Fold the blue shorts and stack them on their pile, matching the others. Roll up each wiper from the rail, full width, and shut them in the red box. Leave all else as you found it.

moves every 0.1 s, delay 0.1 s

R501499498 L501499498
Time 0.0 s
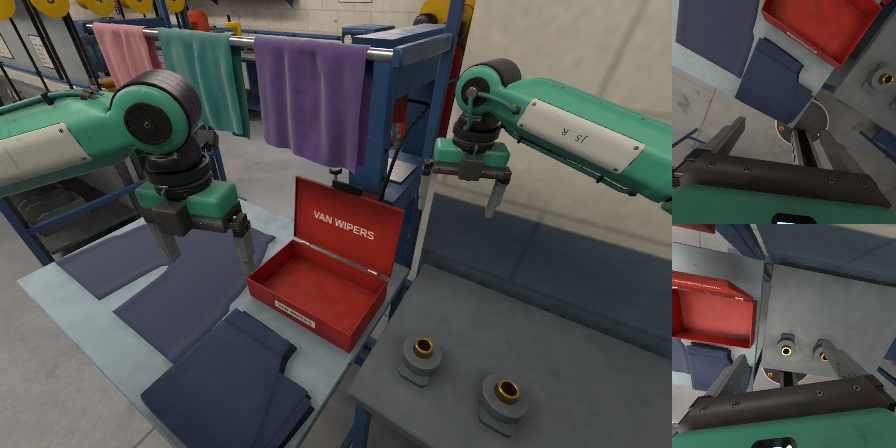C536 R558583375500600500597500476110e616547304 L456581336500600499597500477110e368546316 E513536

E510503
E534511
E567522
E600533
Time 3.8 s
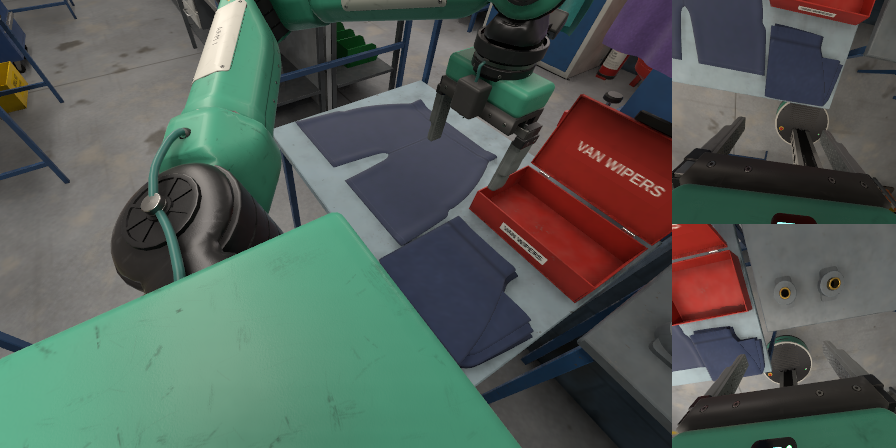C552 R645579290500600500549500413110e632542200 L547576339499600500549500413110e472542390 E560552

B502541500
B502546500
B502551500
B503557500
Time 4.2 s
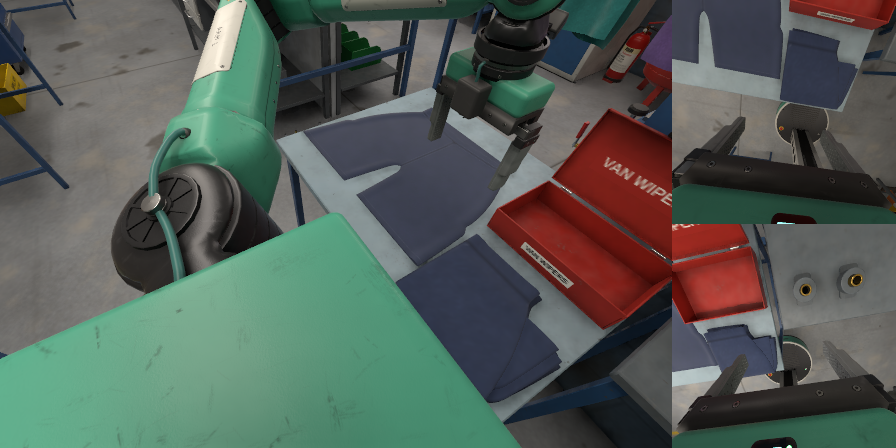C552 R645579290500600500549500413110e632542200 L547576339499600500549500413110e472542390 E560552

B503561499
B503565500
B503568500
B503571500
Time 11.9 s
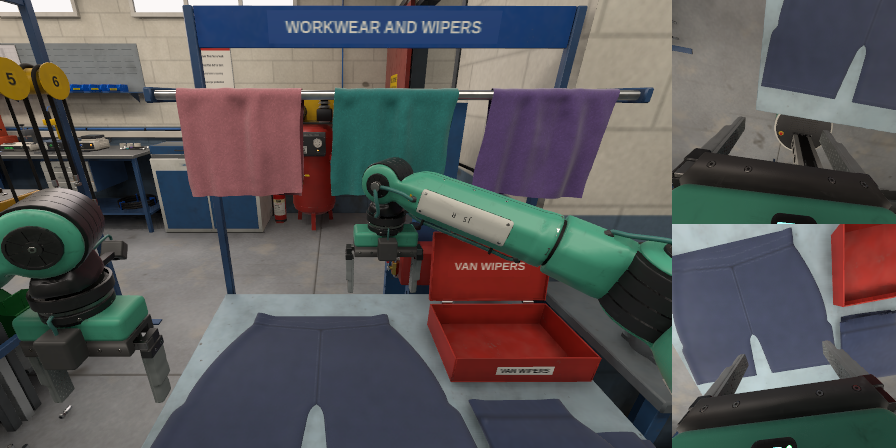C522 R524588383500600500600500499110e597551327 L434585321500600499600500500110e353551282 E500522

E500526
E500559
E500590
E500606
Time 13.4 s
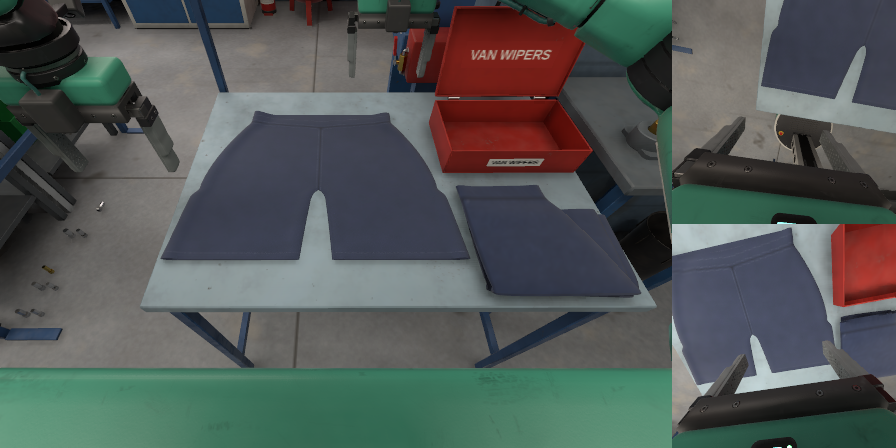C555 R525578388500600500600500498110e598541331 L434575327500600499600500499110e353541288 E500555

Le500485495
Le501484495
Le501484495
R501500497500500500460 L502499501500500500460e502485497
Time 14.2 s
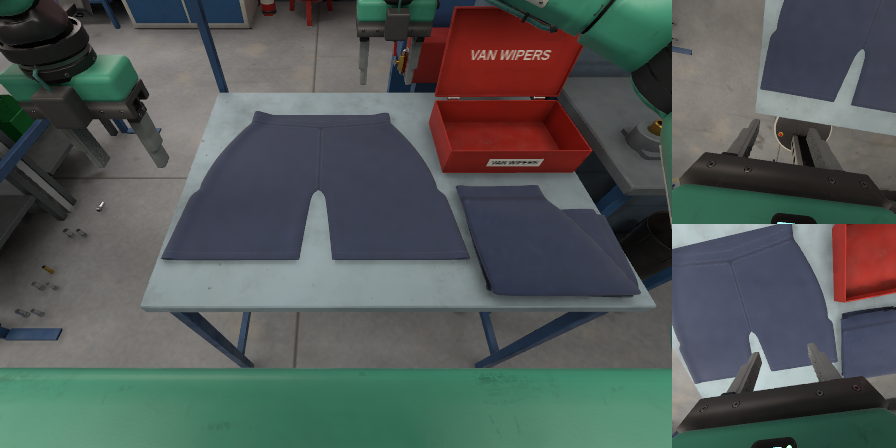C555 R525580381501600500600499498049e602543330 L434578333500600499600500499051e355532289 E500555

R491521448 L503518547501500500500
R488521449 L503518546
R486521451 L503517544
R484521453 L504517543
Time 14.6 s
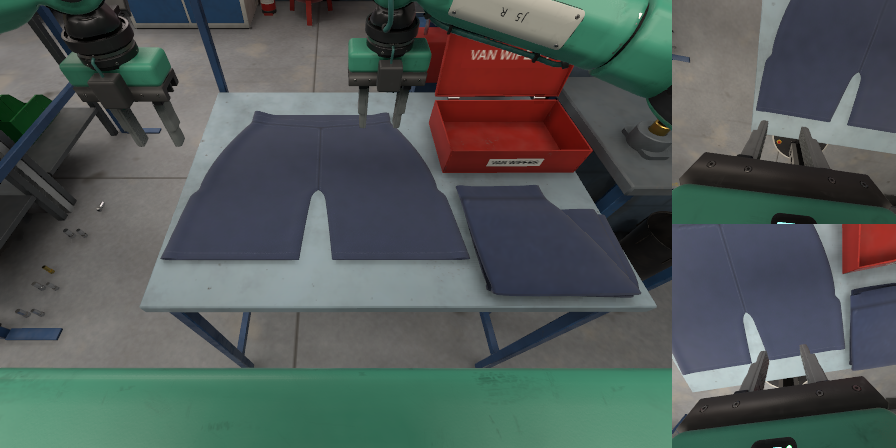C555 R520589360501600501600499498046e606548328 L435585353500600499600500499046e362534299 E500555

R482520455 L504518541
R481520458 L505518539
R480519461 L505518537
R478518464500499501500 L505517535
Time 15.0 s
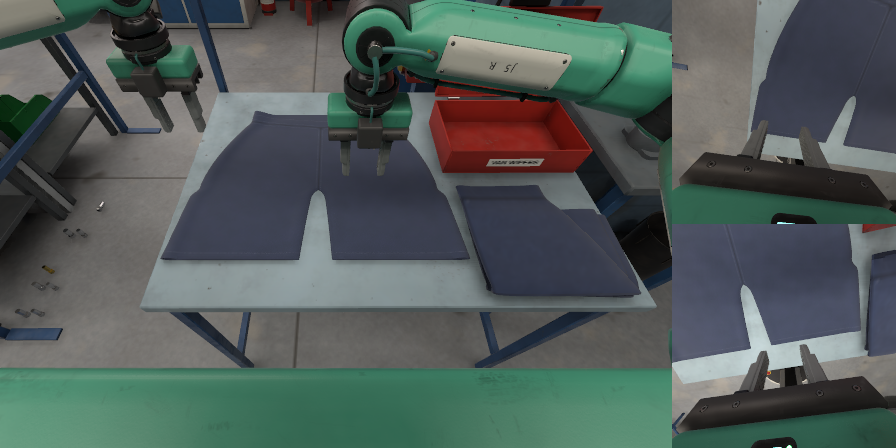C555 R512598342501600500600499498046e602552330 L437593370500600499600500499046e369538309 E500555

R477518467 L505517532
R477518470 L506518530
R476517475 L507518528e519508518
R475517478 L507518525e519508517
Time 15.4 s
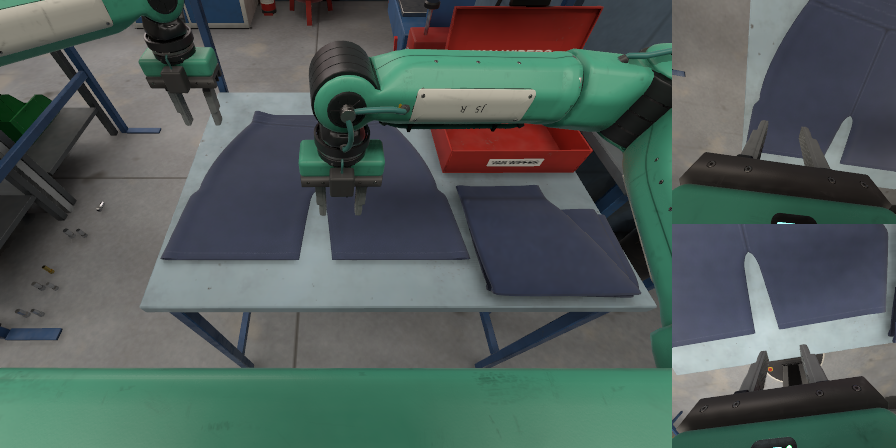C555 R502606329500600501600500499046e593556334 L439601384500600499600500499046e377541317 E500555

R473517479 L508517523e519509516
R470516479 L509518522e521511517
R466515481 L511517522e522509516
R464516482 L513518521
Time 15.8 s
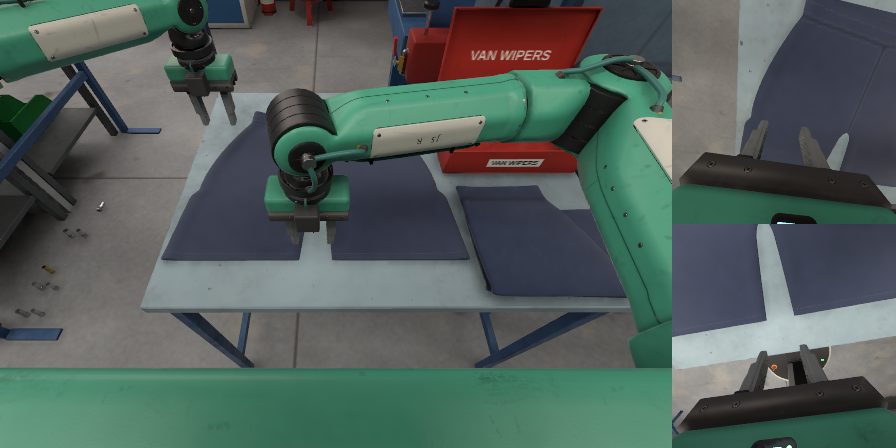C555 R489614321500600500600500499046e578561337 L442610394500600499600500499046e385545323 E500555

R461515483 L515517521
R458515483 L517517519
R455515484 L518516518
R453514486 L519517516
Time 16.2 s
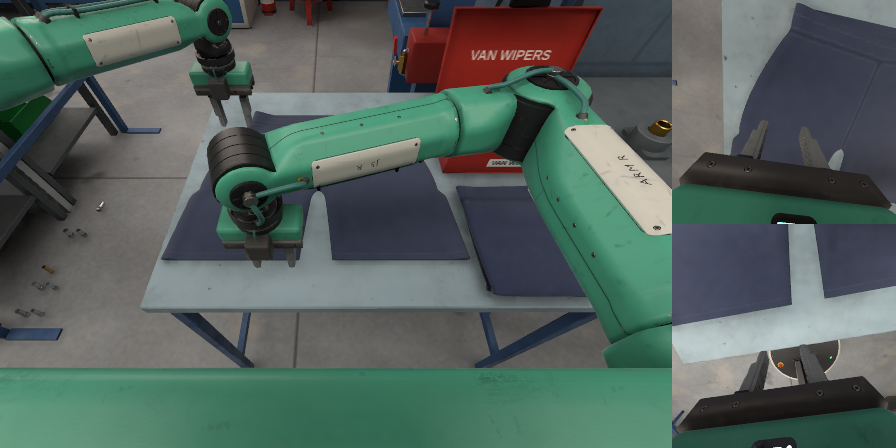C555 R472621314500600500600500499046e558565337 L448617403500600499600500499046e396550329 E500555

R452513487 L520517515
R450513489 L521518513501500500500
R447513492 L522517511
R447512494 L522517509e528510510
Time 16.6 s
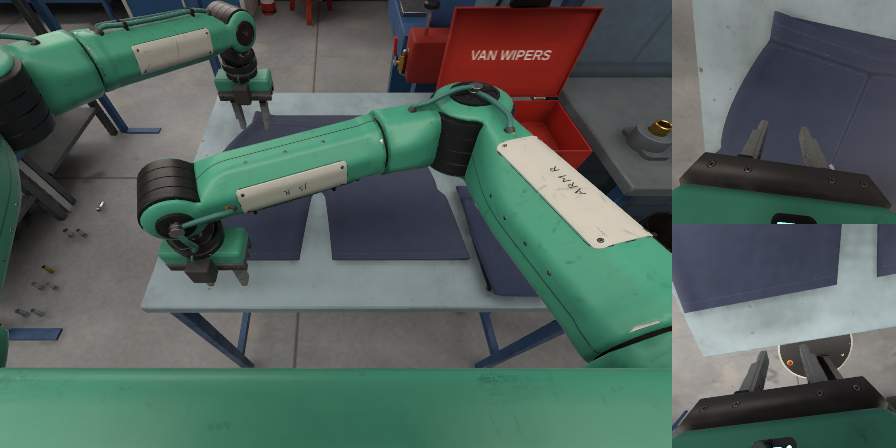C555 R450627309500600500600500499046e536568333 L457625409500600499600500499046e406555334 E500555

R457509495 L519513507e525503508
R469506497500500501500 L514509504e519500506
R484502499 L508504501e511500503
R495500500 Le505501502
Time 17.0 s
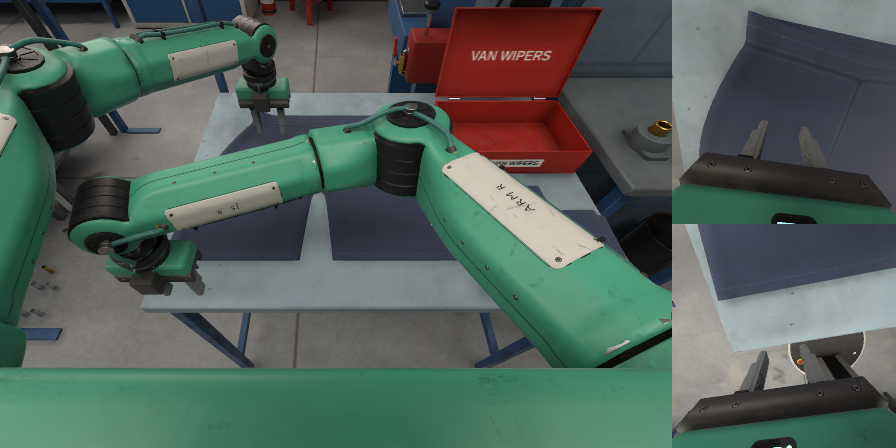C555 R434631308500600500600500499046e524570328 L464631412500600500600500499046e414555336 E500555

hold
hold
hold
hold
L501497499
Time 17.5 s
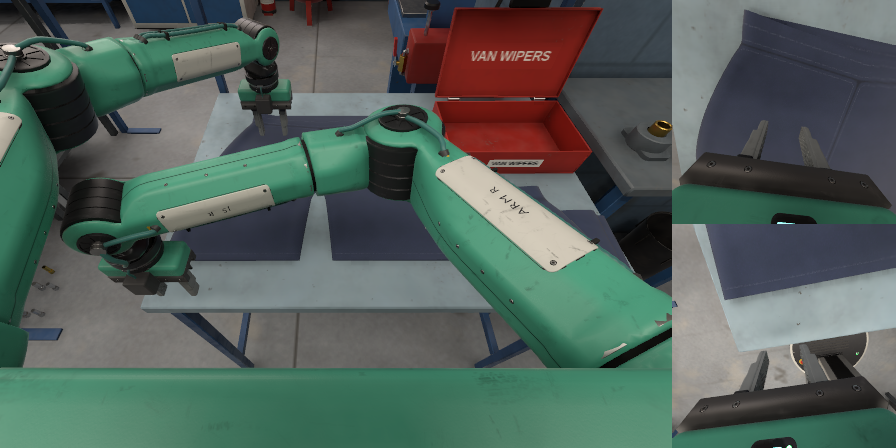C555 R433631308500600500600500499046e524570328 L464632412500600500600500499046e414555336 E500555

R502498498 L501497498
hold
hold
hold
Re500502500 Le505498501
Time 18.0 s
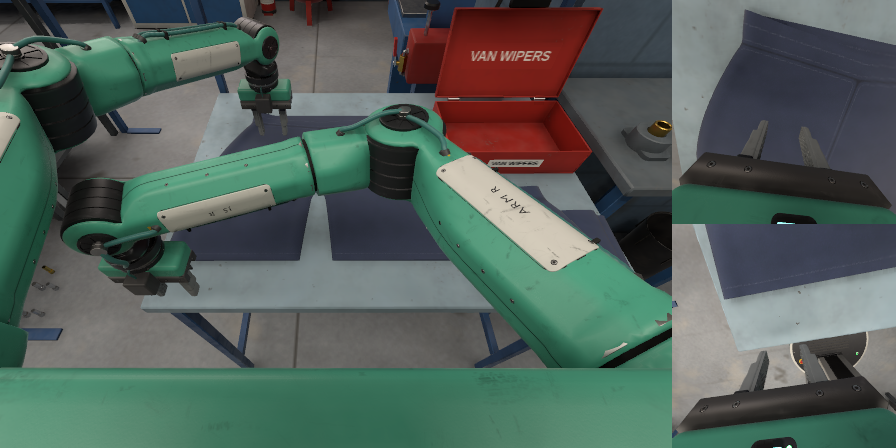C555 R433631308500600500600500499046e524570328 L464631412500600500600500499046e414555336 E500555

Le506492501
L502498499e509489502
Le507493501
hold
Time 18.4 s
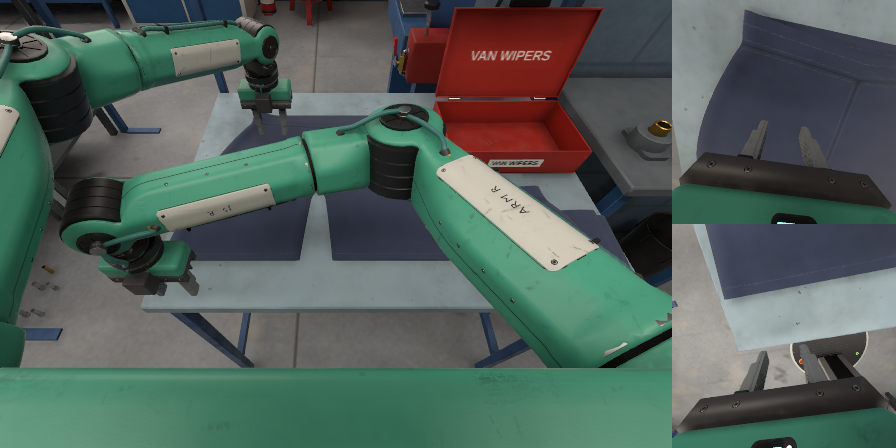C555 R433631308500600500600500499046e524570328 L464631412500600500600500499046e415550336 E500555

hold
hold
hold
hold
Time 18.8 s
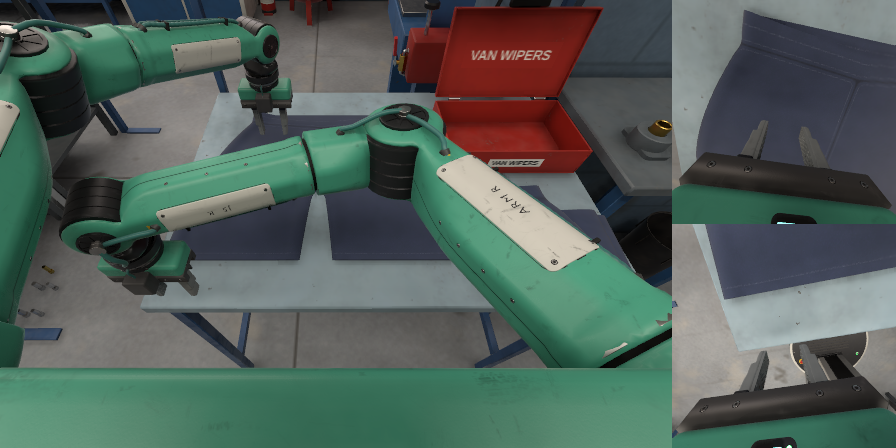C555 R433631308500600500600500499046e524570328 L464631412500600500600500499046e415550336 E500555

B504502500
B513506500
B526510501
B537514501
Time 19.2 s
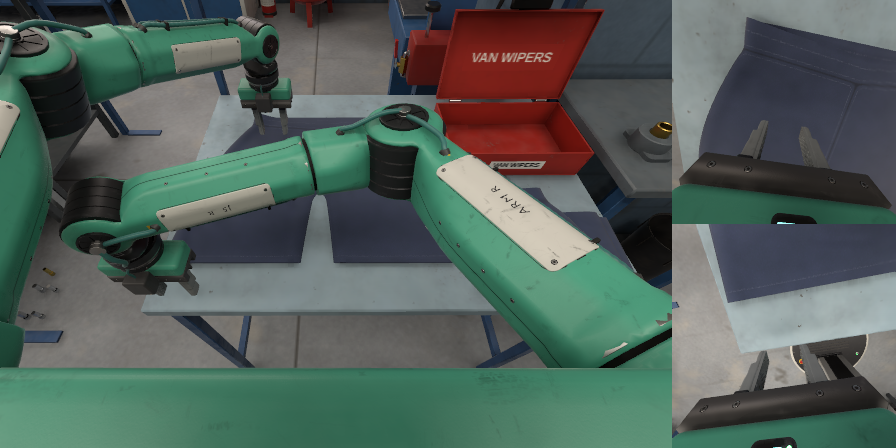C555 R433631309500600501600500499046e523570330 L463630413500600500600500499046e415551338 E500555

B544517502
B545519502
B542518501
B535514501
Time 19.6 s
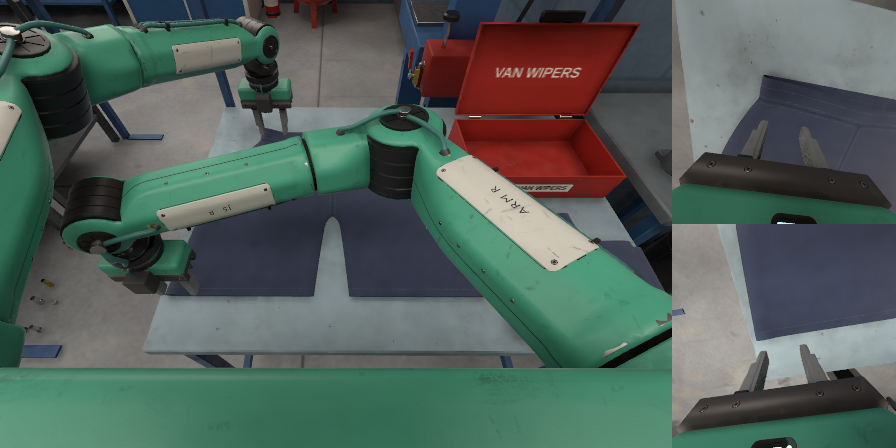C555 R433631308500600500600500499046e524570327 L464631412500600500600500499046e416550335 E500555

B525509501
B511504500
hold
hold
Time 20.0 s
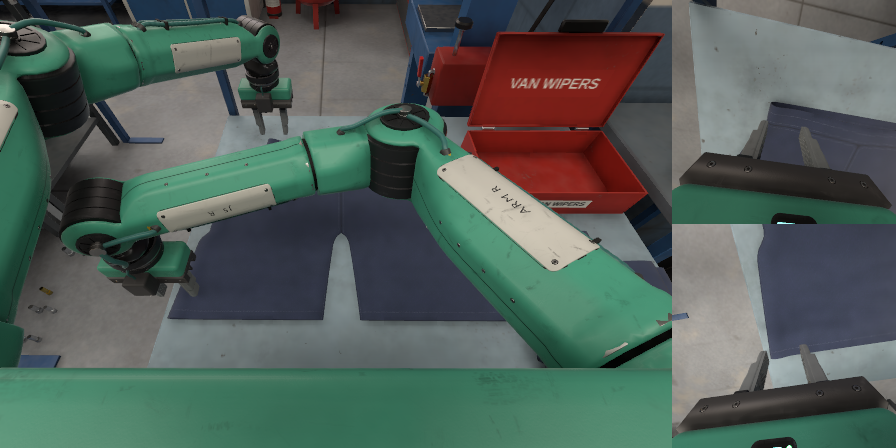C555 R434631307500600500600500499046e524570327 L464631411500600500600500499046e415550335 E500555

hold
hold
hold
hold
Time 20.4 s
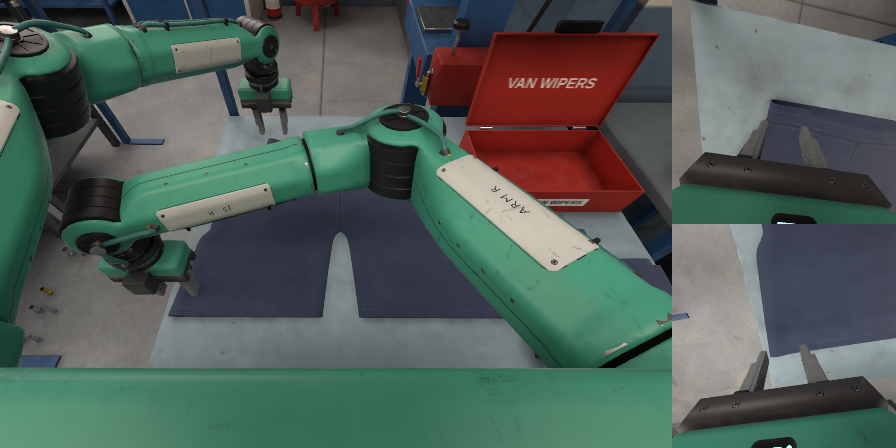C555 R433631308500600500600500499046e524570328 L464631412500600500600500499046e415551336 E500555

hold
hold
hold
hold
R502506499 L501506498
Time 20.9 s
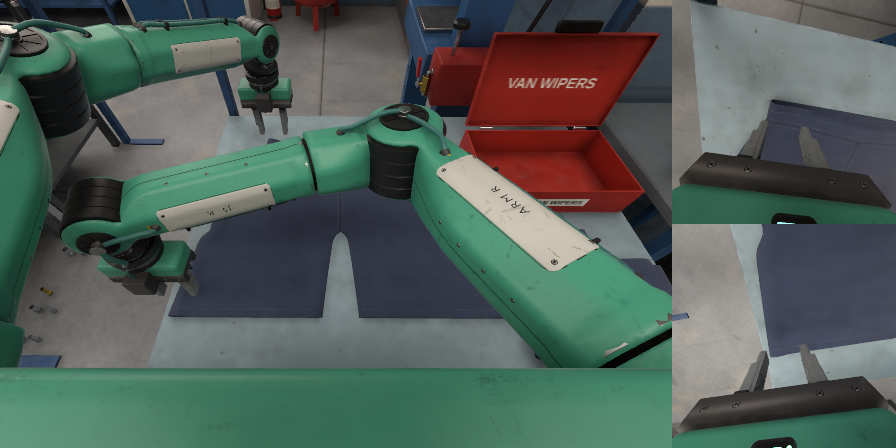C555 R433631308500600500600500499046e524570328 L464631412500600500600500499046e415550336 E500555

R503512499 L502512497
R503516499 L502516496
R503516500 L502515497
R502515499 L501515497
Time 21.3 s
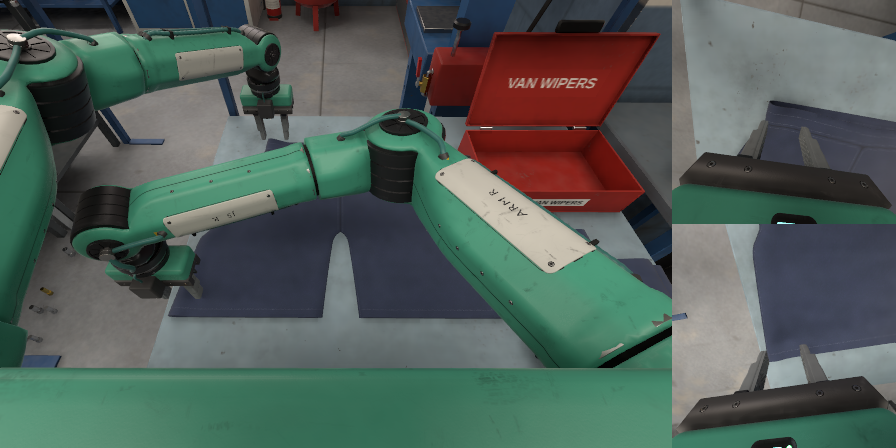C555 R434636308500600500600500499046e524573328 L464636411500600500600500499046e415554336 E500555

R502514499500501500500 L502514497
R502509499 L501509497
hold
hold
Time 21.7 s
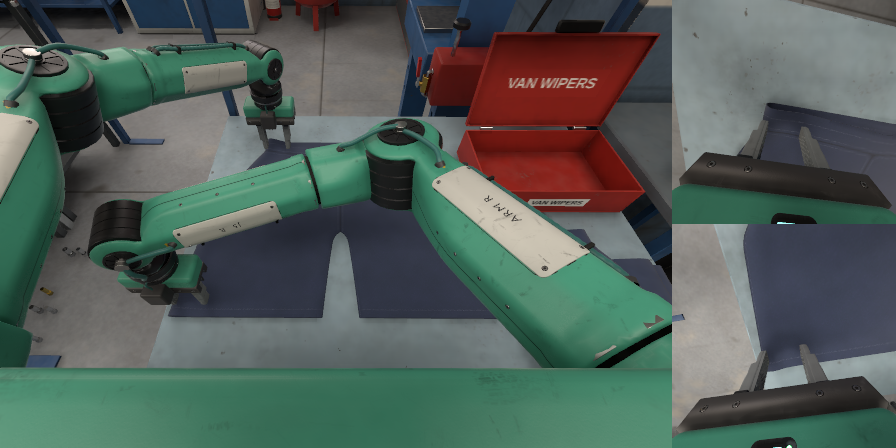C555 R434641308500600500600500498046e525575328 L464641411500600500600500499046e416556336 E500555

hold
L501499499
R501501499 L501501499
R501502499 L501502499
R501502499 L501502499
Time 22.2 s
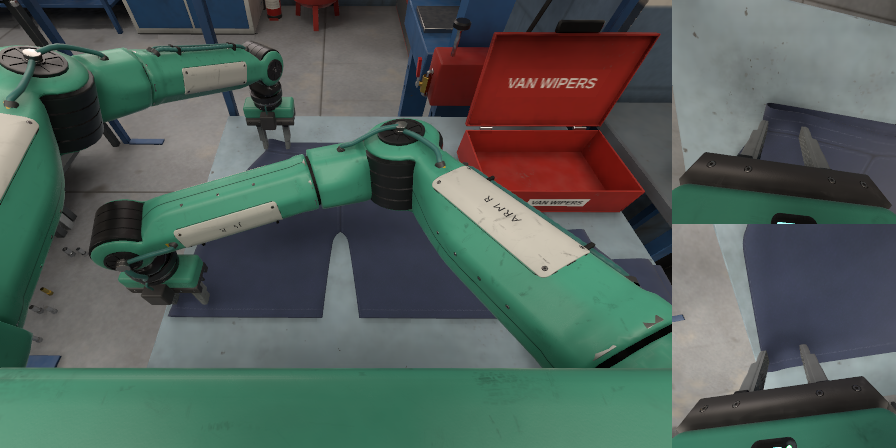C555 R434642308500600500600500498046e525575328 L464642411500600500600500499046e416557337 E500555

R501502499 L501502499
R501502499 L501502498
R501502499 L501502498
R501502499 L500502499
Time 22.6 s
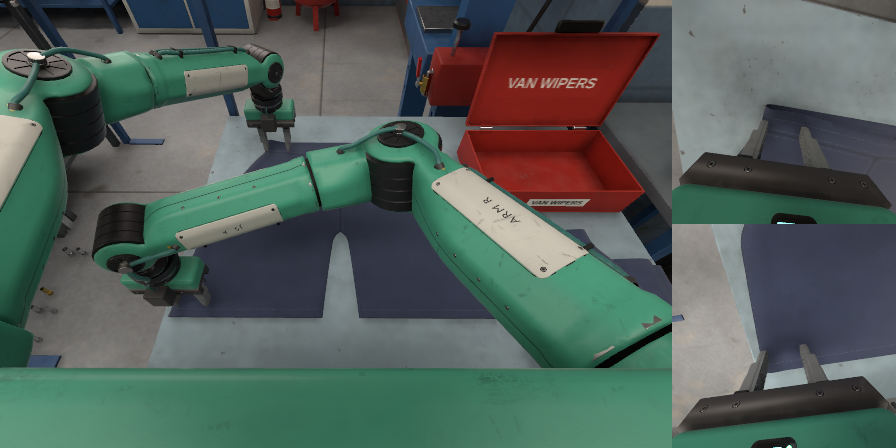C555 R435643308500600500600500498046e525576328 L464643411500600500600500499046e416558337 E500555

L500502499
hold
hold
L501499499
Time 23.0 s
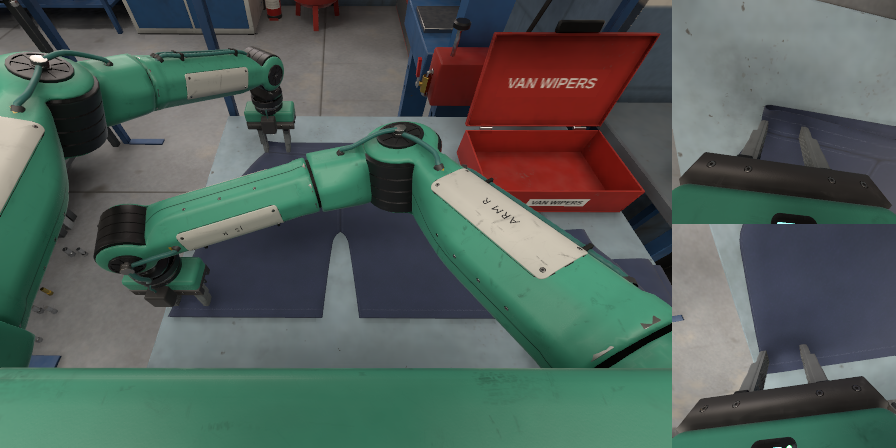C555 R434643308500600500600500498046e524576328 L464644411500600500600500499046e416558337 E500555

hold
R500500499
R500501499 L501500499
R501502499 L501501499
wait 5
R502501499500500500497 L502501499500500500497
R504501499500500500508 L504502499
R505501499500500500497 L505501499
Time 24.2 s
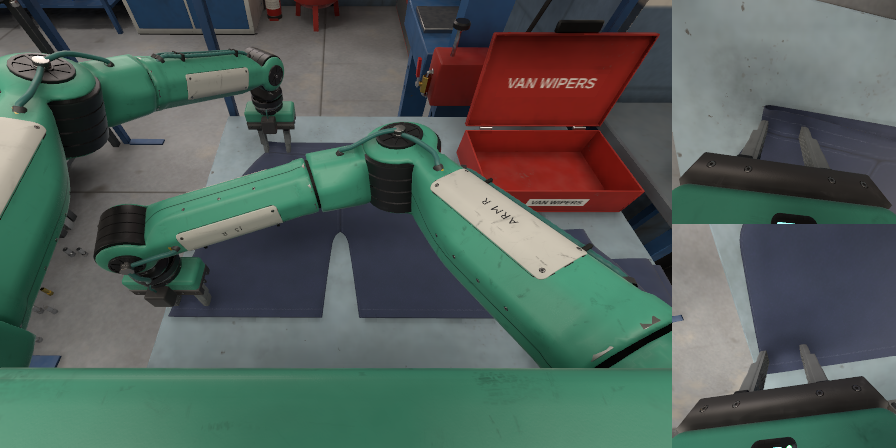C555 R435644308500600500600500498044e525576328 L465644411500600500600500499043e417559337 E500555

R505501499 L506501498500500500497
R506501500 L506502498
R506501500500500500497 L506501499500500500497
R506501499 L506501499
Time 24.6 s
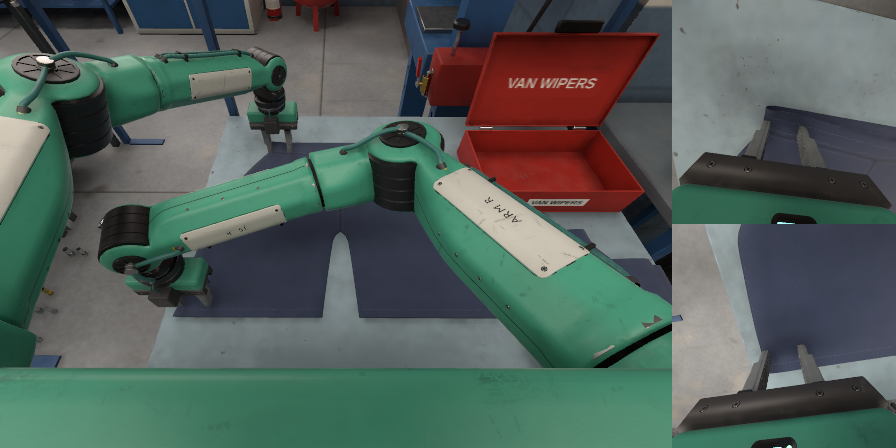C555 R436644309500600500600500498037e526576329 L466644411500600500600500499038e418559337 E500555

R506501499500500500497 L506502499500500500497
R506501499 L505501498
R505501499500500500497 L505501498500500500497
hold
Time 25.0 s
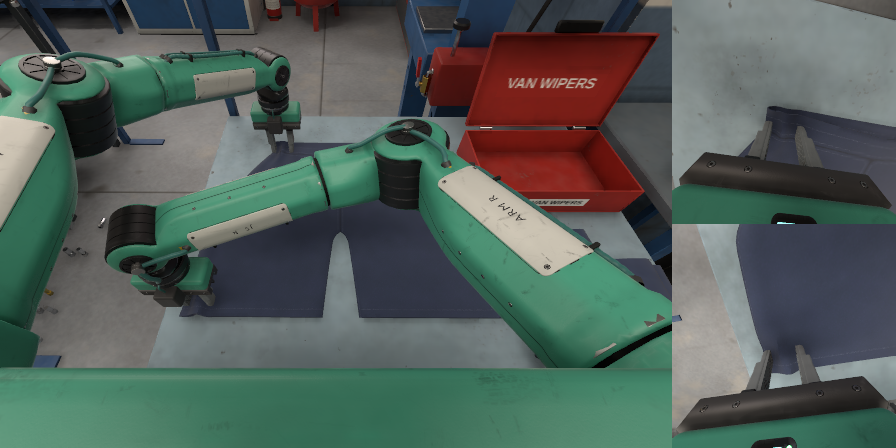C555 R438644308500600500600500499031e528576329 L468644411500600500600500499032e419559338 E500555

R502501499500500500497 L502502499500500500497
hold
R501501499500500501497 L501501499500500500497
hold
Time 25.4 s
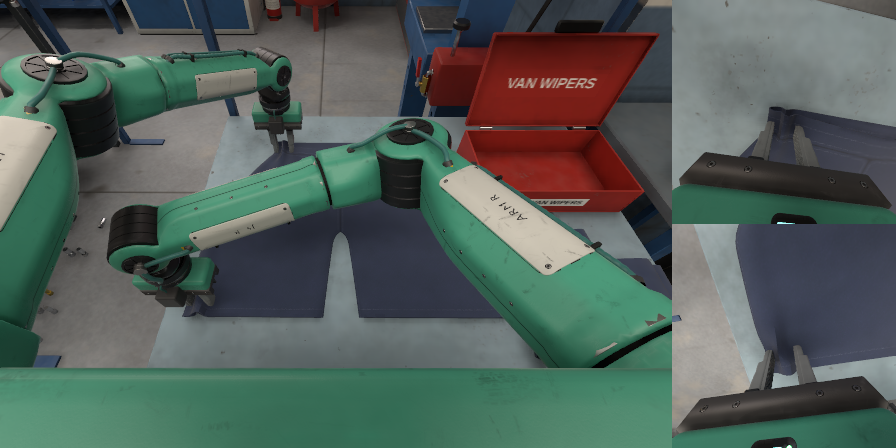C555 R438644308500600500600500499026e528576329 L468644411500600500600500499026e419559338 E500555

R501501500500500500497 L501502499500500500497
hold
R501502499500500500497 L501501499500500500497
R501501499500500500494 L501502499500500500494
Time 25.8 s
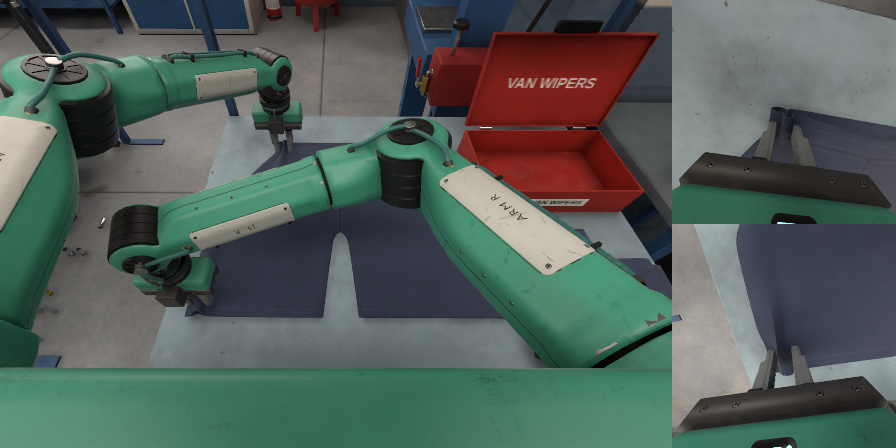C555 R438644309500600500600500499020e528576329 L468644411500600500600500499021e419559338 E500555

R501501499500500500494 L501502499500500500494
R501501499500500500494 L501501499500500500494
R501501499499500501495 L501502499500500500494
R501502499499501501496 L501502499500500500496
